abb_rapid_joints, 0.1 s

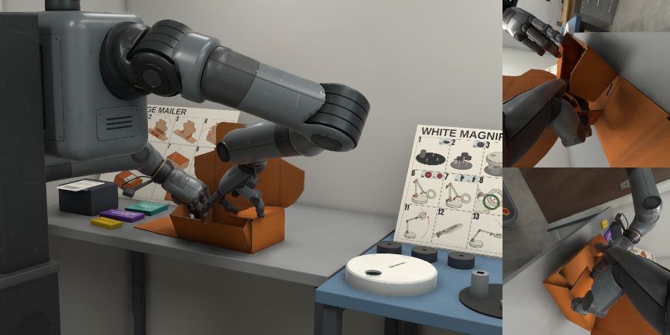R joints 37 68 -69 131 45 -37 -36, 467 -82 89, 55 -1 -84, -20 97 -14, 85, tips 20 10 123, 34 144 95, 6 80 122, -13 40 67. L joints 2 34 -31 115 40 -46 -65, 529 109 35, 62 2 -78, -3 100 -1, 0, tips 16 -38 107, 24 -52 109, 6 -45 62, -14 -43 57. Torso joints 750. Base. Camera -765 -1060 494, 77 60 -19, 62 -79 1
T_ROB_R: MoveAbsJ [36.5,68.0,-68.9,130.6,44.6,-36.5,-35.6], vmax, fine, tool0;
T_ROB_R: g_MoveTo 85.2;
T_ROB_R: Set_thumb [19.6,10.4,122.6];
T_ROB_R: Set_index [33.5,144.5,94.7];
T_ROB_R: Set_middle [5.6,79.8,121.8];
T_ROB_R: Set_ring [-13.1,40.4,66.6];
T_ROB_L: MoveAbsJ [2.0,33.7,-31.3,114.6,39.7,-45.6,-65.4], vmax, fine, tool0;
T_ROB_L: g_MoveTo 0.0;
T_ROB_L: Set_thumb [15.7,-38.2,106.9];
T_ROB_L: Set_index [24.4,-52.3,108.5];
T_ROB_L: Set_middle [5.6,-45.2,62.4];
T_ROB_L: Set_ring [-13.6,-43.1,56.5];
Set_torso [750.2];
Set_base [0.0,0.0,0.0];

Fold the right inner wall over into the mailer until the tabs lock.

T_ROB_R: MoveAbsJ [36.5,67.9,-69.0,130.5,44.5,-36.5,-35.6], vmax, fine, tool0;
T_ROB_R: g_MoveTo 86.7;
T_ROB_R: Set_thumb [19.1,6.4,122.6];
T_ROB_R: Set_index [33.3,145.7,93.0];
T_ROB_R: Set_middle [5.6,77.3,123.0];
T_ROB_R: Set_ring [-13.1,40.4,66.7];
T_ROB_L: MoveAbsJ [2.1,33.6,-31.4,114.4,39.5,-45.7,-65.4], vmax, fine, tool0;
T_ROB_L: Set_thumb [22.5,-55.2,96.9];
T_ROB_L: Set_index [23.4,-38.2,97.6];
T_ROB_L: Set_middle [5.6,-44.8,64.0];
T_ROB_L: Set_ring [-13.5,-43.2,56.5];
Set_base [-0.1,0.0,0.0];
